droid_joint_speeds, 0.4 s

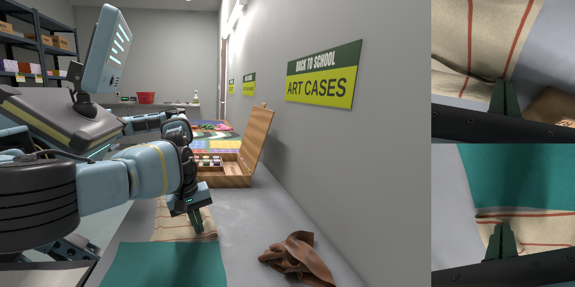R joints 139 49 -105 118 84 -71 -29, 519 -197 23, 26 10 -96, -95 -14 -27, 2. L joints 134 17 -98 110 81 -86 101, 485 25 21, 26 4 -97, -15 99 0, 2. Torso joints 277. Base. Camera 524 -751 398, 7 97 -23, 100 -6 2

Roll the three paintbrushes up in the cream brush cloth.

[0.00, 0.00, 0.00, 0.00, 0.00, 0.00, 0.00, 0.83, 0.00, 0.00, 0.00, 0.00, 0.00, 0.00, 0.00, 0.84, 0.000, 0.000, 0.000, 0.000]
